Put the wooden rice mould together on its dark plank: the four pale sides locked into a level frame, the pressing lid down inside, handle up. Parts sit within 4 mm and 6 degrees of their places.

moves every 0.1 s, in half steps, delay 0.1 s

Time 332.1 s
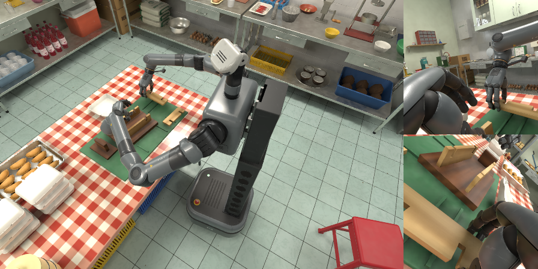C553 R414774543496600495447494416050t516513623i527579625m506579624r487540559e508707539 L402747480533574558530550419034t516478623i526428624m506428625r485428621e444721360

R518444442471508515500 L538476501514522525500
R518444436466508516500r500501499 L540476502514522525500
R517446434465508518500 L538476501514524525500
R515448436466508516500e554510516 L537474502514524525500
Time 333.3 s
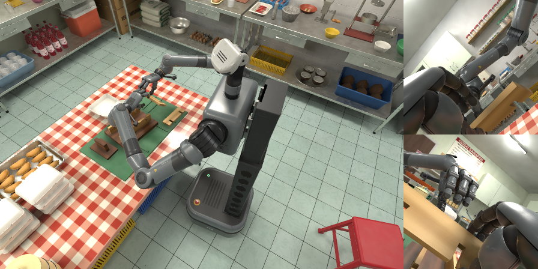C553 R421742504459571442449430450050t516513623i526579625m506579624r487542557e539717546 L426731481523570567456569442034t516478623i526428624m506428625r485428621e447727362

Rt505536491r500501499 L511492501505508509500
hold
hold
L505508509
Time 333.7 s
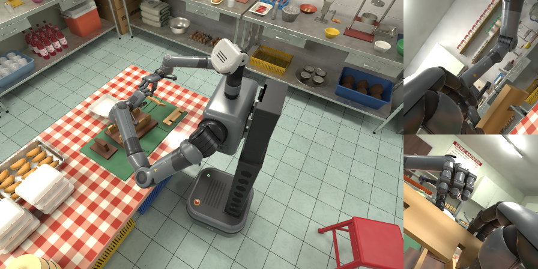C553 R422742504459570442449430451050t516513624i526579625m506579624r486543556e539717546 L428730481522570568450568447034t516478623i526428624m506428625r485428621e447727362

L510516518499502498500t500497500i500502500m500504499r500503500
L513524526t501496500i500501500m500502499r500504500
L512528529t501486498i499507499m500504499
L511530528t500500501i500501500m500499500
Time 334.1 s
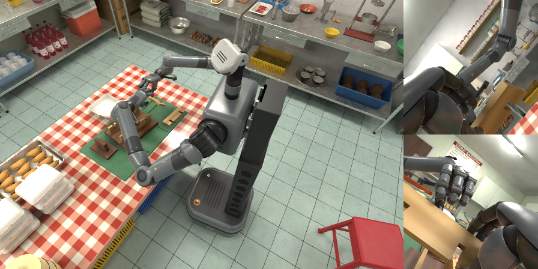C553 R422742504459570442449430451050t516513624i526579625m506579624r486543556e539717546 L430733484523570568450568447030t517476623i526430624m506431624r485430621e447728365

L509524522t500493499i500504500m500503500r500505500
L506516513t500503501i500500501m500501501r500502500
L504508507t500497500i499506500m500507500r500505500
Li499507500m500510500r500505500
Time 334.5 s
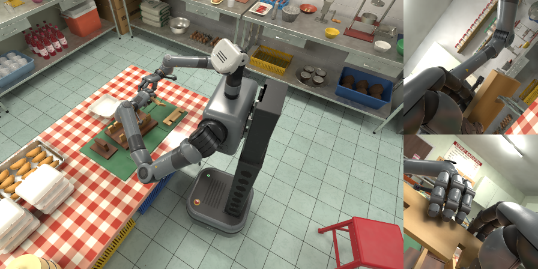C553 R422742504459570442449430451050t516513624i526579625m506579624r486543556e539717546 L432738489523570568450568447020t517470623i525433625m506433624r486434621e448730369

Lt500497500i500505500m500505500r500505500
Lt500497500i500505500m500505500r500505500
Lt500497500
Lt500499500i500501500
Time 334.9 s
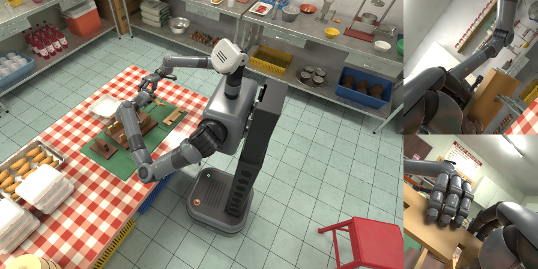C553 R422742504459570442449430450050t516513624i526579625m506579624r486543556e539717546 L432739490523570568450568447011t517468623i525440625m506441625r486441621e448730369

Lt501489497i499506498m500502499r500505500
Lt502478492i499512495m500505497
Lt503475490i499515494m500506497
Lt503479491i499513494r500505498
Li499514495m500507497
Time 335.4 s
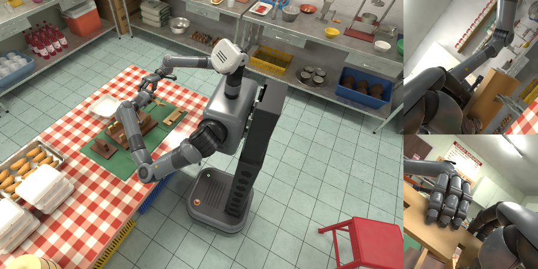C553 R422742504459570442449430451050t516513624i526579625m506579624r486543556e539717546 L432739489523570568450568447007t517465623i525441624m506443624r487445621e448730369

R502500499t504527495i499486498m500487497 Lt502480493m500506498
Rt501509499i500495499m500495499 Li499513496
Rt500499500i500501500m500501500 Lt502481493r500503499
Rt500499500i500501500 Lt502483494i499511496m500505498
R500500500t500499500i500502500m500502500 Lt502485495i499509496m500504498
Rt500499500i500502500m500502500 Lt501487496i499508497m500503498
Rt500495500i501506500m500506500r500499502 Lt501489496i499507497
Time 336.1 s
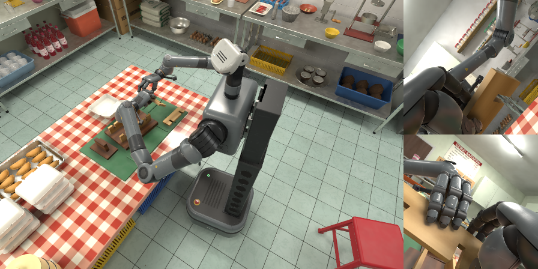C553 R422742504460570442449430451055t516510624i527582625m506581624r486543556e539717546 L432739489523570568450568447007t517466623i525442625m506443624r487445621e448730369

Rt501492500i501509500m500510500r500499505 Lm500503499r500502499
Rt501494500i501506500m500507500r500499505 Lt501487496i499508497
Rt500498500m500503500r500499505 Lt502482494i499510496m500504498r500502499
Rr500499505 Lt502480493i499511496m500505498r500503499
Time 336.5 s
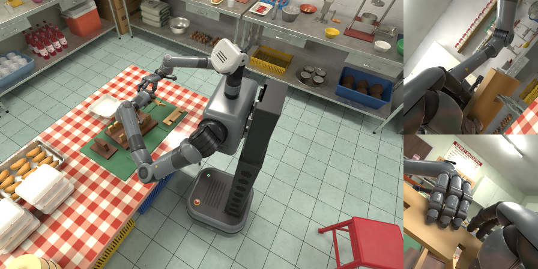C553 R422742504460570442449430451070t517503624i527590625m506590624r487541562e539717546 L432739489523570568450568447007t517466623i525442624m506443624r487445621e448730369

Rt500501500r500499504
Rr500499503 Lt502481493
Lt502482494
Rr500500501
R501498502
R503496503 Lt501484494i499510496m500504498
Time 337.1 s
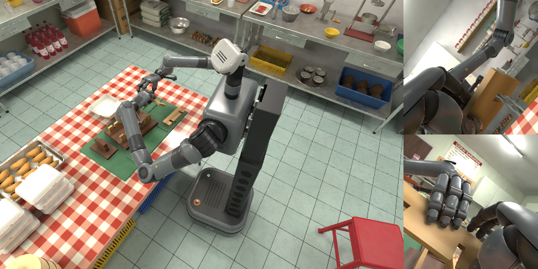C553 R422742504460570442449430451069t517504624i527590625m506590625r487540566e539717546 L432739489523570568450568447007t517466623i525442624m506443624r487446621e448730369

R508486509 Lt501485495i499510497
R515474517t500503500i500497500m500497500
R522458518503494503500t500509500i499491500m500492500 L497498500495500504500i499509497m500503498
R526448512508490506500t500512500i499488500m500488500e515470514 L490498501492500509500
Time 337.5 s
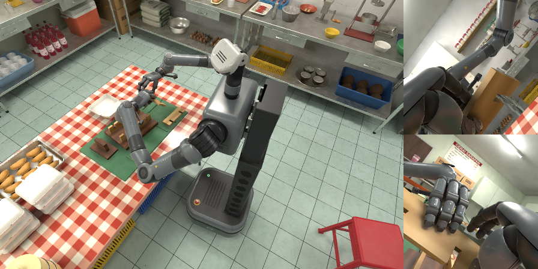C553 R423739506459570442449430450068t517504624i527589625m506589625r487540567e540716547 L432739489523570568450568447007t517466623i525442625m506443624r487446621e448730369

R529436496512482511500t500511500i499488500m500488500e508464515 L482498500485500516500t501486496m500503499
R528436483515478514500t500510500i500495500m500490500e501466513 L473498500479500521500
R523442477513478512500t500502500i500495500m500495500e497476508 L469496501477500525500
R517456480512482508500t500502500m500497500 L469498501476500527500
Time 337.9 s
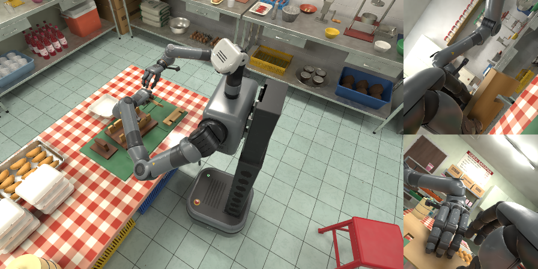C553 R429726506461572443461431439041t517518624i526576625m506575625r487540567e543709550 L428739489515579560443556440007t517466623i524442625m506443624r487446621e444725370

R509476489507490505500t500499500i500499500m500499500 L467506499476498527500t501487496i499508497r500502499
Rt501507499i500497500m500496499r500500499 L467518502476498527500t501488496i499507497m500502499
Rt500502500i500499500m500499500r500500501 L467532502474500528500t501489497
R500500500t500505500i500497500m500498500r500500499 L467542502474500528500
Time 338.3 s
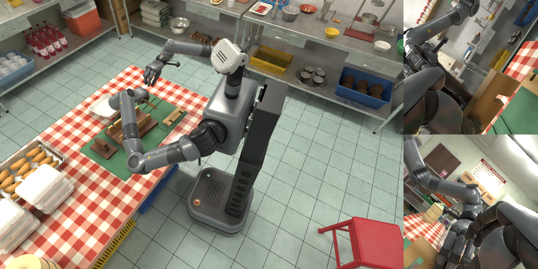C553 R431720503463574444469433432035t517520623i526573625m506571624r487540567e542707550 L420741489498589545435533432007t517466623i525442625m506443624r487446621e439716373

Rt500499500i500501500m500502500r500500501 L467550502476500527500t501488496e487474522
Rt500499500i500501500 L470550502477500525500t501486496m500503499
L473544500480498523500i499508498
L480534499483498517500t501486495
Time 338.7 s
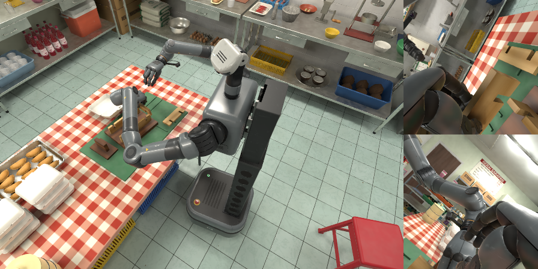C553 R431720503463574444469433433033t517522623i526572625m506572624r487540567e542707550 L412751489479594528430506428008t517466623i525442624m506443624r487446621e436711379

Rr500500499 L490518501491500511500i499509497
L497504500t501488496i499508497
Lt501489497
Lm500502499
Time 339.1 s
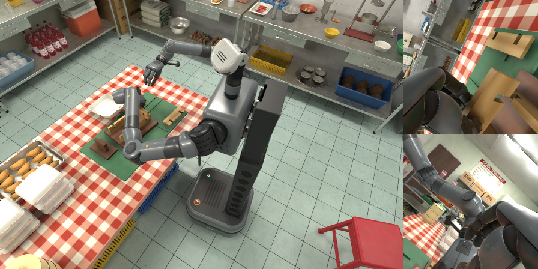C553 R431720503463574444469433433034t517522623i526572625m506572624r487540567e542707550 L409756489471593521431495428007t517466623i525442625m506443625r487445621e436710381

Lr500502499
Li500507498
L501502502
L504508502499500498500
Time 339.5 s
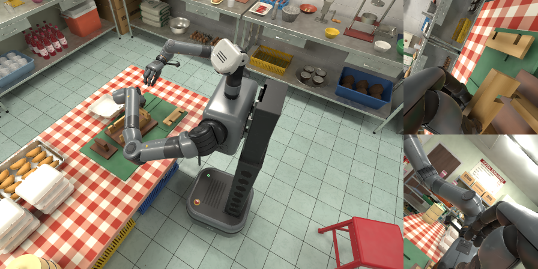C553 R431720503463574444469433433034t517521623i526572625m506572624r487540566e542707550 L409755489471593521431495428008t517466623i525442625m506443624r487446621e436710381

L504516502
L503524500499500498500t501490497r500501499
L500530500i500507498
L500532500t500491497
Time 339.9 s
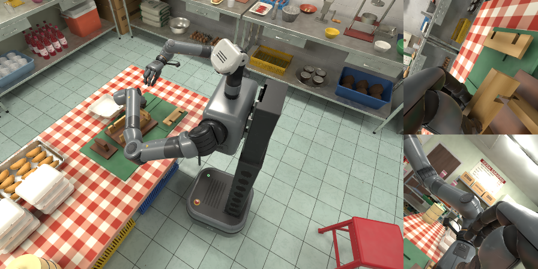C553 R431720503463574444469433433034t517521623i526572625m506572624r487540566e542707550 L410760489472594520431495428008t517466623i525441625m506443625r487445621e436711382

L500528500r500501500
L500522500
L500520500
L502520499t501489497
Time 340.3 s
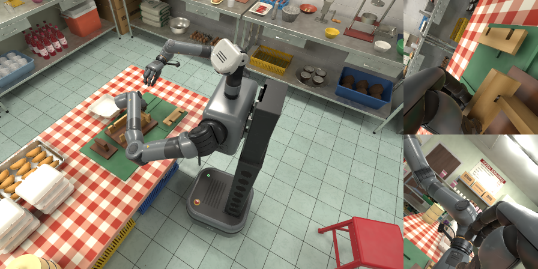C553 R431720503463574444469433433034t517521623i526572625m506572624r487540566e542707550 L410765489472594520431495428008t517467623i524442625m506443625r487445621e437714383

L502522499
L500524500
L500522500
L500516500
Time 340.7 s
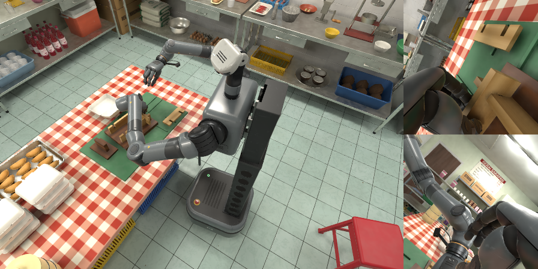C553 R431720503463574444469433433034t517521623i526572625m506572624r487540566e542707550 L410770489472594520431495428008t517466623i525442625m506443625r487445621e438715383

L500510500
hold
hold
hold
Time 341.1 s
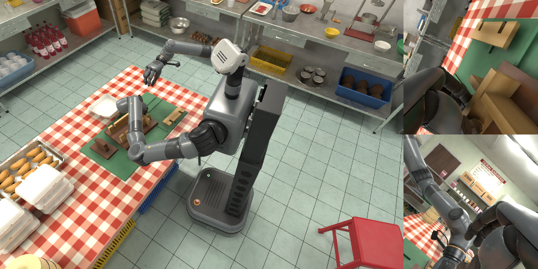C553 R431720503463574444469433433034t517521623i526572625m506572624r487540566e542707550 L410772489472594520431495428008t517467623i524442625m506443625r487445621e439716384

L501502502t501495499i500503499m500501500
L501502502499500498500t500499500i500500501m500500501r500499500
Lt500501500i500499500m500499500
L501502502t500501500i500498500m500498500r500498500
Lt500502499i500498499m500497499r500497500
Lt500502500i500497500m500497500r500497500
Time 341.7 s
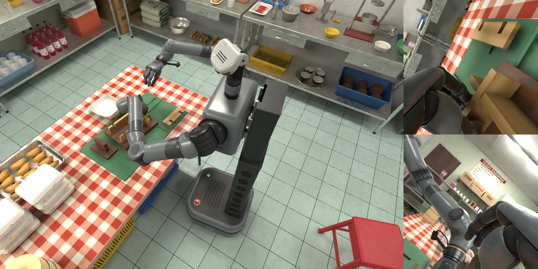C553 R431720503463574444469433433034t517521623i526572625m506572624r487540566e542707550 L410772489473594520431495428012t517469624i525440625m506441625r487443621e439716384

L502494499t500508500i501491500m500491500r499492500
L505486496t500509500i501491500m500490500r499491500
L508470493t500505500r499491500
L511456491t500501500r499494500
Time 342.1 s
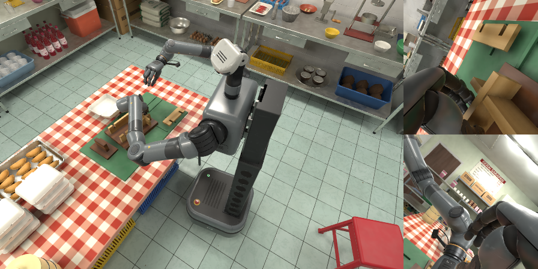C553 R431720503463574444469433433034t517521623i526572625m506572624r487540566e542707550 L410770489473594520431495428029t517477624i525431625m506432624r486434621e438716384

L512450489
L512458489
L508474493
R499500498
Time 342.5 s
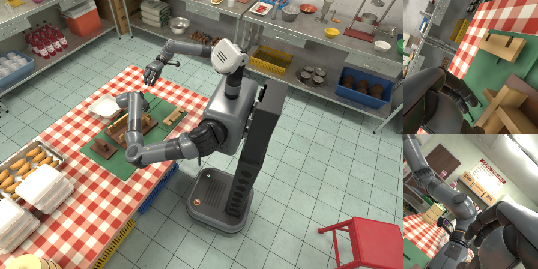C553 R431720503463574444469433433034t517521623i526572625m506572624r487540566e542707550 L413761487472594520431495428030t517477624i526430625m506430624r485430621e437713379

hold
hold
hold
R501500502 L501500502t500504501i500495501m500498501r500501499
Lt500514502i501484502m500489502r501512493
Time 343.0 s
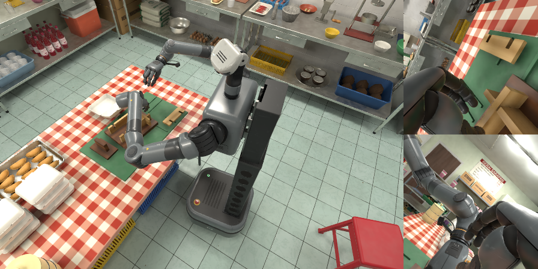C553 R431720503463574444469433433034t517521623i526572625m506572624r487540566e542707550 L413761487473594520431495428030t517477624i526430625m506430624r485430621e437713379

Lt500526500i503472500m500476502r502526477
Lt500528498i503472498m500469500r502527457
Lt500522496i502484497m500475498r501516460
Li501492497r500504476
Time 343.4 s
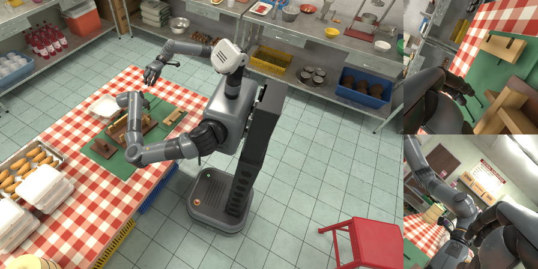C553 R431721503463574444469433433034t517521623i526572625m506572624r487540566e542707550 L413761487473594520431495428081t517501625i528402626m506406627r487457594e437713379

Lr500499489
Lr500499494
hold
L500498500t500491502i500500499m500502500
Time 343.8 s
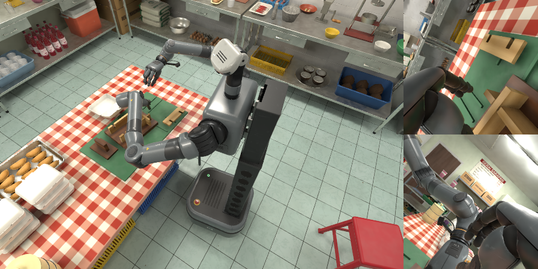C553 R431721503463574444469433433034t517521623i526572625m506572624r487540566e542707550 L413761487473594520431495428096t516513622i529398625m506393625r487460568e437713379

L507494502502492499500t500485502i499506500m500508500e498494494
L515488502500482497500t500483502i499510500m500512500
L521484503502474496500t500492501i499508499m500511500
L527482503502470496500t500495500i499507499m500512500
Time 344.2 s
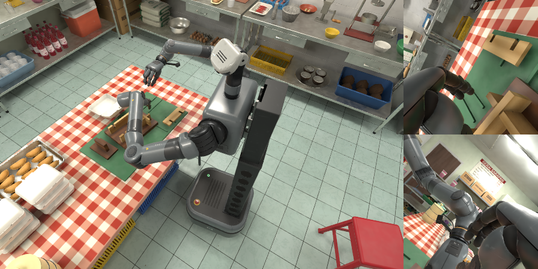C553 R431721503463574444469433433034t517521623i526572625m506572624r487540566e542707550 L415759487472594518437496422076t517497624i528408625m506403625r487460567e437712377

L531482505503466495500t500495500i500498500m500501500
L531486505503464495500t501483499i500503500m500504499r500500498
L530494503503464495500t500499500m500504500r500499500
L531498505502464493500t500494500i500506500m500507500r500500499
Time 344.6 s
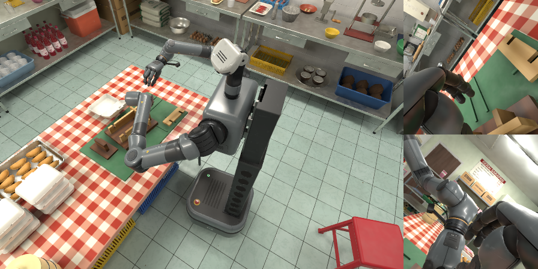C553 R431721503463574444469433433034t517521623i526572625m506572624r487540566e542707550 L421756488472595513459500409059t517486624i527411625m506410624r487460566e438715374

L531500505502466493500t500508500i500501500m500502500r500500501
L529500506503466495500
L529500506503464495500
L531500505503464495500t500502500
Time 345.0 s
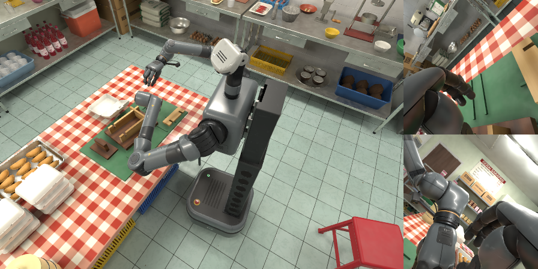C553 R431721503463574444469433433034t517521623i526572625m506572624r487540566e542707550 L427756489474596508481503402061t517491624i527414625m506413624r487460566e440719374

L531500505503464495500
L531500505502464493500
R499500496501498502500 L528500505500464494500
R496500490503496503500 L531500505502466496500
